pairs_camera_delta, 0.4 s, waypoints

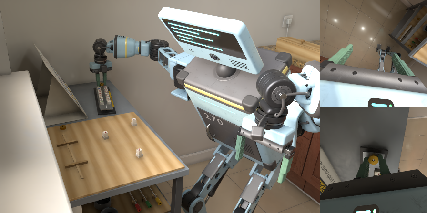R -323 -129 1750, -5 90 43, 83 -21 52, 26. L 249 148 795, -3 90 43, -68 -34 65, 110. Base. Camera 697, 3 -90 -43

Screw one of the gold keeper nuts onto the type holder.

R: position x=-1 y=+0 z=-1 rotation rx=-2.7 ry=+44.4 rz=+21.2 grip=-5 | L: position x=+0 y=+0 z=+0 | base forward=+0 left=+0 turn_left=+0.0
